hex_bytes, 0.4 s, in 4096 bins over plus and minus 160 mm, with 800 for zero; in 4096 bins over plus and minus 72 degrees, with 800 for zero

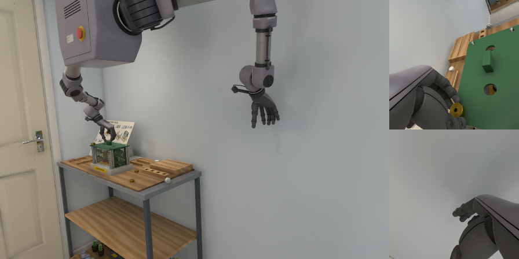R 274 134 1036, 0 100 0, 66 0 75, 96, tips 15 -12 123, 26 105 124, 5 106 125, -16 106 122, -40 102 103. L -577 276 1587, 0 100 0, -100 0 7, 23, tips 15 -27 124, 22 -66 126, 5 -64 125, -12 -43 55, -28 -40 51. Base. Camera 453, -1 14 99, 100 4 0

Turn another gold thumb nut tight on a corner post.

8008008008008008000008008008008008008008008008008008008008008008008008058017F37FA4A7AA07FE82E7FD8007C77F58007CC8027FE8058387FD80E834800800800
